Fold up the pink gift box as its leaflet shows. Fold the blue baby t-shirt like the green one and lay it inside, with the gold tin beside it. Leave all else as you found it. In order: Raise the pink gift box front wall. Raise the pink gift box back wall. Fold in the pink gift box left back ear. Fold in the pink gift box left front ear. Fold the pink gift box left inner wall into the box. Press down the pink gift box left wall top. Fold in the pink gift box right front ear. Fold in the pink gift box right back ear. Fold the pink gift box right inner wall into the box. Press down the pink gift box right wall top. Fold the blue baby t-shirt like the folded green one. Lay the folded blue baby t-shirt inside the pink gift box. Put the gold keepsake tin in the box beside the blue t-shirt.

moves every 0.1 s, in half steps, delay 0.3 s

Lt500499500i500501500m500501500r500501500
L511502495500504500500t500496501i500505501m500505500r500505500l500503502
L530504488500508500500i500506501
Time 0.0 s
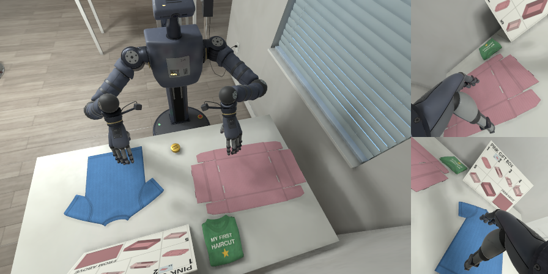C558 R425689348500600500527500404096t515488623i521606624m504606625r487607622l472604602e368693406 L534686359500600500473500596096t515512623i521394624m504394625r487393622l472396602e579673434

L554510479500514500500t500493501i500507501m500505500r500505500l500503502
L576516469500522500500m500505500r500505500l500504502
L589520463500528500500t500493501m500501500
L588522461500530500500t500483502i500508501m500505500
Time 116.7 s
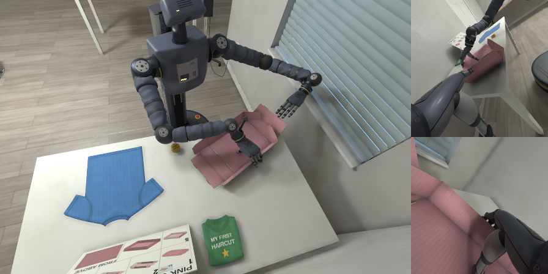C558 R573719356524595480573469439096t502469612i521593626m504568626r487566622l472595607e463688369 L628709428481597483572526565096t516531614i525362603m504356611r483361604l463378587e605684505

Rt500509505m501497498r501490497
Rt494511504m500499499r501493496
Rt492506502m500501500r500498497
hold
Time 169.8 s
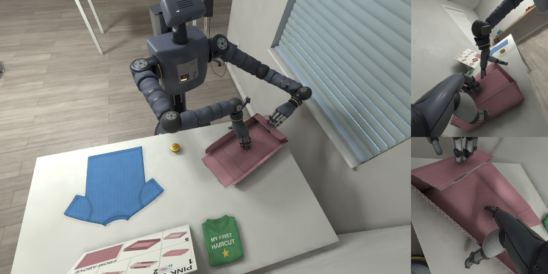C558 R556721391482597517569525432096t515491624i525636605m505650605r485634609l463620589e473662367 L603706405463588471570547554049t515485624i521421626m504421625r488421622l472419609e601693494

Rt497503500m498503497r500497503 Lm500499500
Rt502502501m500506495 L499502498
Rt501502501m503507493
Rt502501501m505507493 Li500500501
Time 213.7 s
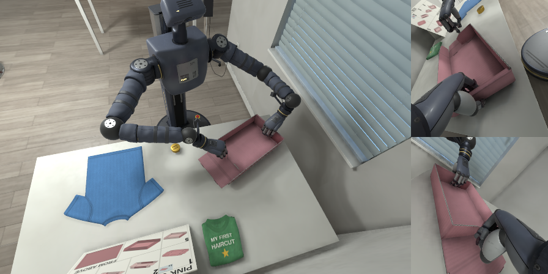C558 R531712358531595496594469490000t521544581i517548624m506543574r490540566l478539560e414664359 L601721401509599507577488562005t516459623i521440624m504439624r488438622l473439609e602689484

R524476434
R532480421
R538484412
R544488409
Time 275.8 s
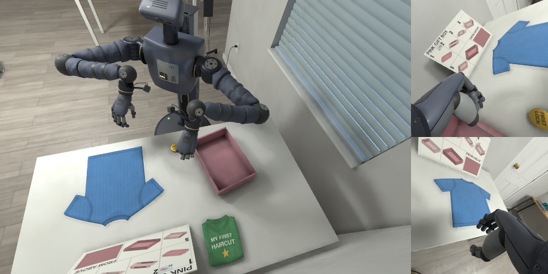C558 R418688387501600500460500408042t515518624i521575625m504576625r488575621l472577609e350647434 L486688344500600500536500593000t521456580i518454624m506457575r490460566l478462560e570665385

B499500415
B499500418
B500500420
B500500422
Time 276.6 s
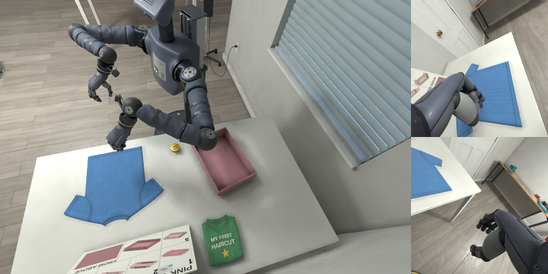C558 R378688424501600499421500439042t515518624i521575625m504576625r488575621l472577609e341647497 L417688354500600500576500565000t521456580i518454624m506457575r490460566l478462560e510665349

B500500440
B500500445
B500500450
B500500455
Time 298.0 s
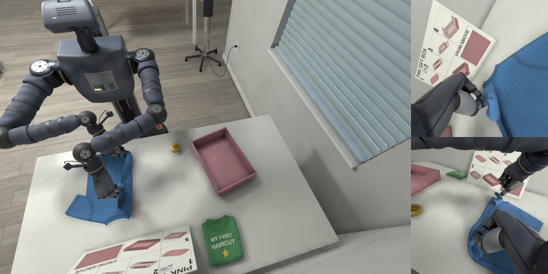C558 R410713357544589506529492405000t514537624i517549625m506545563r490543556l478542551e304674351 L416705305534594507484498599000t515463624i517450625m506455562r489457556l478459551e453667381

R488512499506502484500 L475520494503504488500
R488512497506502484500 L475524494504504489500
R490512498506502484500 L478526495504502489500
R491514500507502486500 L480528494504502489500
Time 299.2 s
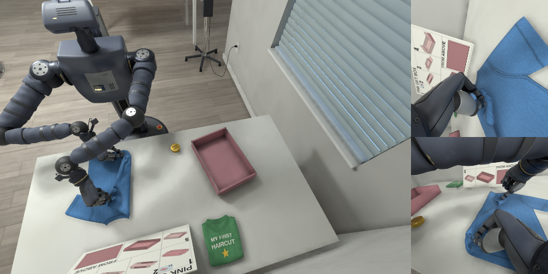C558 R405719356570571512523494403000t514537624i517549625m506545563r490543556l478542551e286686362 L403718302556582512488493599000t515463624i517450625m506455562r489457556l478459551e430669378

hold
L505494502
L511486504
L518478505500498500500
L525472506
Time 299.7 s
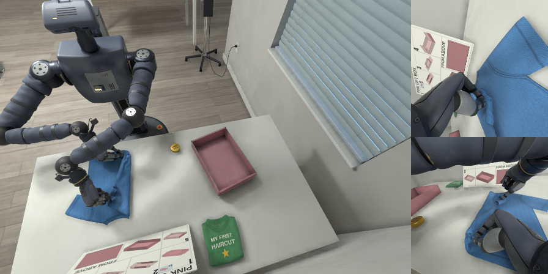C558 R404720356570571512523494403000t514537624i517549625m506545563r490543556l478542551e286686362 L403718302556582513488493599000t515463624i517450625m506455562r489457556l478459551e430669378

L530472508497496499500
L530472508
L530474508
L531476510500498500500
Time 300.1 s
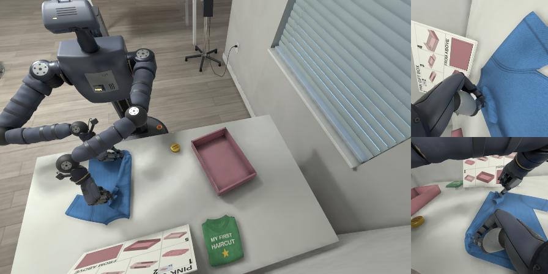C558 R405720356570571512523494403000t514537624i517549625m506545563r490543556l478542551e286686362 L406715303556582513487493599000t515463624i517450625m506455562r489457556l478459551e434667378

L534478511
L533476509500498500500
L535476508e534484506
L536480510499498498500e537482509
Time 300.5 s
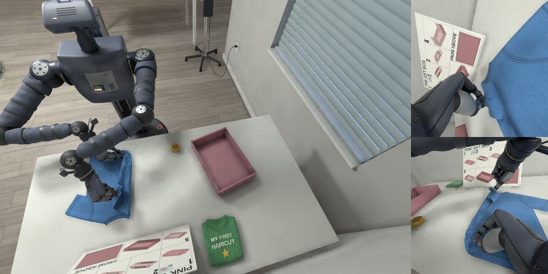C558 R405720356570571512523494403000t514537624i517549625m506545563r490543556l478542551e286686362 L413708305556582513485495599000t515463624i517450625m506455562r489457556l478459551e442665378

L538486511
L538492511500498500500
L537498509
L536504510498498501500
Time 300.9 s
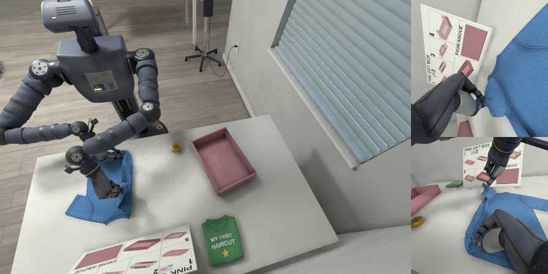C558 R405719356570571512523494403000t514537624i517549625m506545563r490543556l478542551e286685362 L421704306556582513484496599000t515463624i517450625m506455562r489457556l478459551e449662380

L528506509497498499500
L520506506499498498500
hold
L503502501
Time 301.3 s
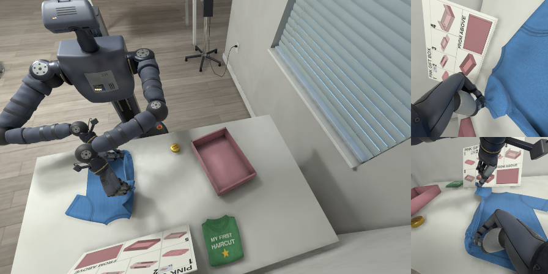C558 R405720356570571512523494403000t514537624i517549625m506545563r490543556l478542551e286685362 L428703308556582513483496598000t515463624i517450625m506455562r489457556l478459551e457662382

hold
hold
L504500498
L509500496499500503500
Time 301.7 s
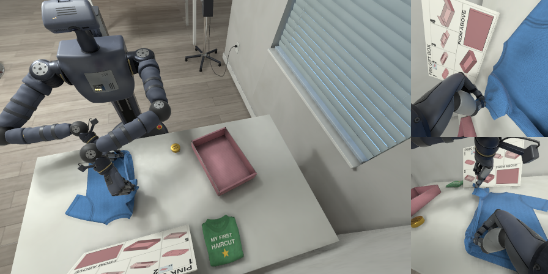C558 R405720356570571512523494403000t514537624i517549625m506545563r490543556l478542551e286685362 L432704309556582513482497598000t515463624i517450625m506455562r489457556l478459551e459662382

L519502493
L523504493500500504500
L526504494498500505500
L524506495498500505500
L524510495498500505500
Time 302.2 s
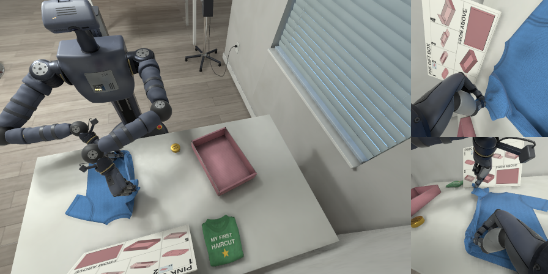C558 R404720356570571512523494403000t514537624i517549625m506545563r490543556l478542551e286685362 L434704308555582513482497598000t515463624i517450625m506455562r489457556l478459551e461663383

L521512497497500508500
L517512499
L509508500499500503500
L499502498
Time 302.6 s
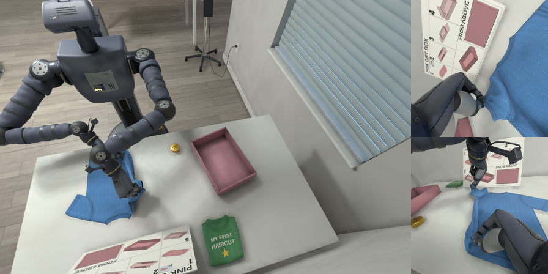C558 R405720356570571512523494403000t514538624i517549625m506545563r490543556l478542551e286685362 L439706307552585512482497598000t515463624i517450625m506455562r489457556l478459551e465664385

L491494495501500497500
L481488493503500492500
L475486494503500488500
L471490494503500488500
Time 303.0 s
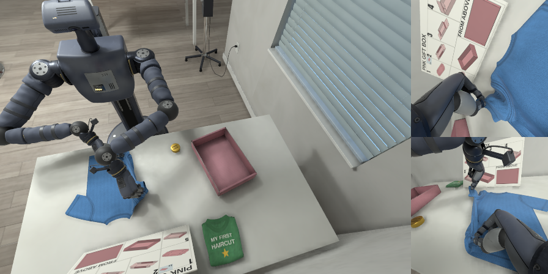C558 R405720356570571512523494403000t514538624i517549625m506545563r490543556l478542551e286685362 L441708307549586511482498598000t515463624i517450625m506455562r489457556l478459551e467665386

L470494492503502488500
L468498493504502489500
L468502493504502489500e458490486
L468504493505502491500
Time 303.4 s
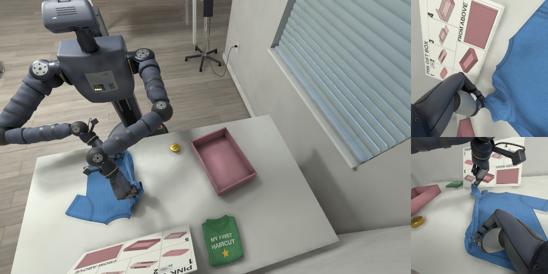C558 R405720356570571512523494403000t514538624i517549625m506545563r490543556l478542551e286685362 L436705306555582513482497598000t515463624i517450625m506455562r489457556l478459551e460664383

L468506493505502491500
L469508495505504491500
L471510494505504491500
L473512495505502491500
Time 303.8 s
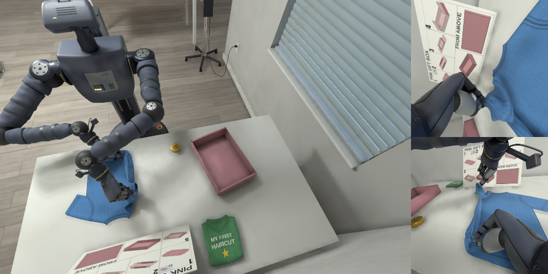C558 R405720356570571512523494403000t514538624i517549625m506545563r490543556l478542551e286685362 L430705304561578514483496598000t515463624i517450625m506455562r489457556l478459551e451662380

L471518496505502491500
L473522495504502489500
L475522494504504489500
L478522495505502491500
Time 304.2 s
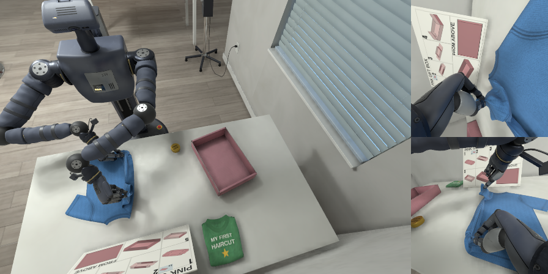C558 R405720356570571512523494403000t514538624i517549625m506545563r490543556l478542551e286685362 L424707303566573516484493599000t515463624i517450625m506455562r489457556l478459551e442663378

L481524498503502492500
L482526500503500492500
L484526499501500493500
L488522499502500495500
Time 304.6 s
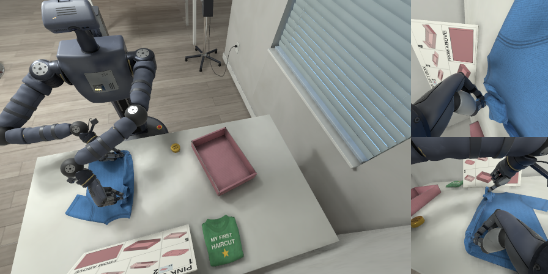C558 R405720356570571512523494403000t514538624i517549625m506545563r490543556l478542551e286685362 L418712302572567517485490598000t515463624i517450625m506455562r489457556l478459551e432666378

L493516499500500496500e479518503
Le490514502
L498502501
hold
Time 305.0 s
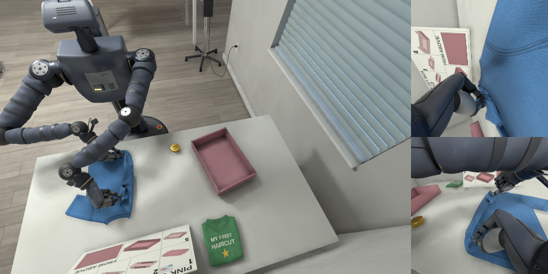C558 R404720356570571512523494403000t514537624i517549625m506545563r490543556l478542551e286685362 L415717302576563518485489598000t515463624i517450625m506455562r489457556l478459551e425669378

R500500500
hold
hold
L497496499
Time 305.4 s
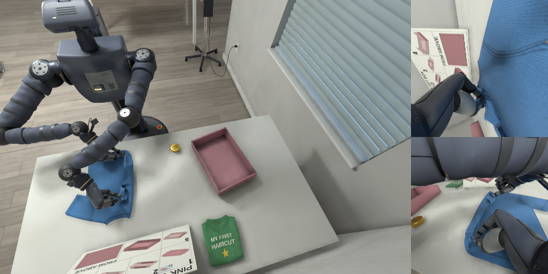C558 R405719356570571512523494403000t514537624i517549625m506545563r490543556l478542551e286685362 L415718302577562518485490598000t515463624i517450625m506455562r489457556l478459551e423671379

L495494498501500502500
L491492500500500504500
L491492500
L490494498499500503500
L488496497500500504500
L486498498500502504500
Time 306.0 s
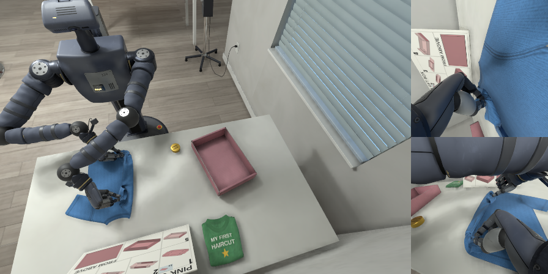C558 R405719356570571512523494403000t514537624i517549625m506545563r490543556l478542551e286685362 L414717301576562518485490598000t515463624i517450625m506455562r489457556l478459551e423670379

L487500500500502504500
L488502499500502504500
L490504498
L492504497501500502500
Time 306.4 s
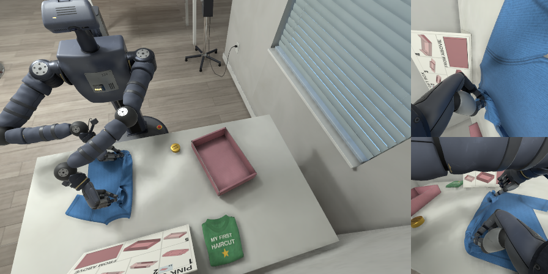C558 R404719356570571512523494403000t514537624i517549625m506545563r490543556l478542551e286685362 L411716301574565518486490598000t515463624i517450625m506455562r489457556l478459551e421670379

L495502498501500502500
hold
hold
hold
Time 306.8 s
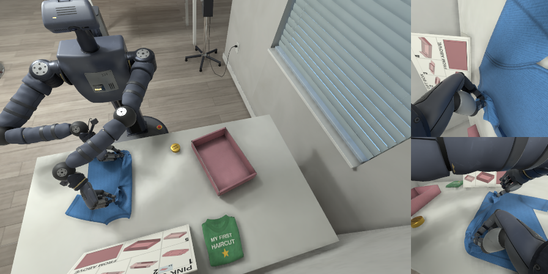C558 R405719356570571512523494403000t514537624i517549625m506545563r490543556l478542551e286685362 L409717301573567517487489599000t515463624i517450625m506455562r489457556l478459551e419670379

hold
Lt506461479i509538475
Lt504470486i506528484m500501502r500501502l500500501
Lt501493496i501503496m500501506r500502506l501503503
Lt500512500i498480501m500503509l501503506
Lt500516500i498478500m500501508r500502507l501502507
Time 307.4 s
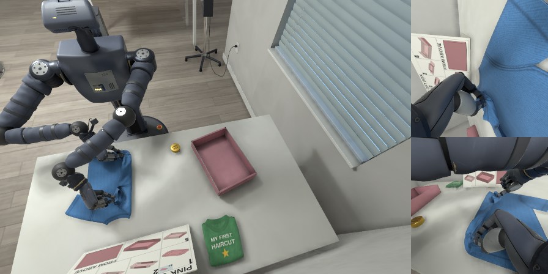C558 R404719356570571512523494403000t514537624i517549625m506545563r490543556l478542551e286685362 L408717300572567517487489599000t515463624i517450625m506455562r489457556l478459551e419670379

Lt500518501i498477500m500501504
Lt500508501i499491500m500500502
Li500499500m500499502r500500502
L498500501
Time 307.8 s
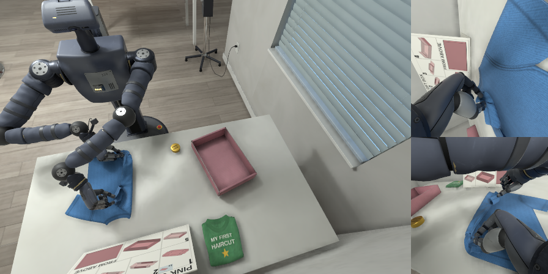C558 R405719356570571512523494403000t514537624i517549625m506545563r490543556l478542551e286685362 L408717300572567517487489599009t515470624i516436625m506458571r490459562l479462557e419670379

Lt500499500i500502500
L498500501
L497498499
L496498500
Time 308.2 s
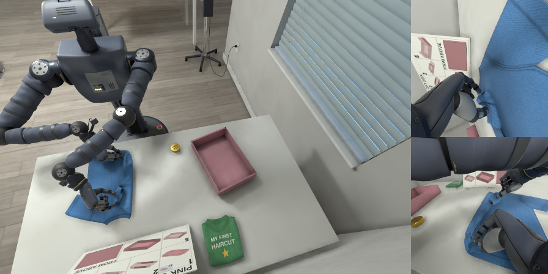C558 R405719356570571512523494403000t514537624i517549625m506545563r490543556l478542551e286685362 L408717300572567517487489599022t515479625i515427625m506457573r490460566l479461559e419670379

L496494500499500503500
L496490500498500505500
L493486499498500510500
L491480500497500512500
